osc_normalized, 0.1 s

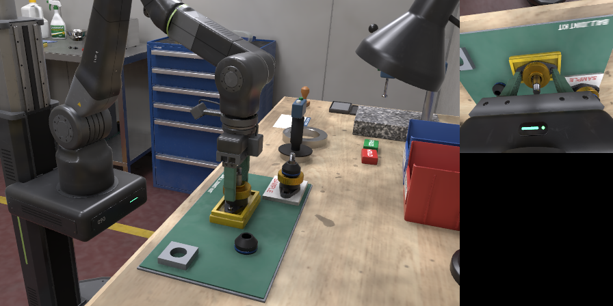R 563 -83 65, -1 1 -100, -13 99 1, 65. Camera 904 -777 457, -42 82 -38, 88 47 3

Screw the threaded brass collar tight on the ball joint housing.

[0.006, -0.001, 0.006, -0.003, -0.012, 0.303, -0.19]
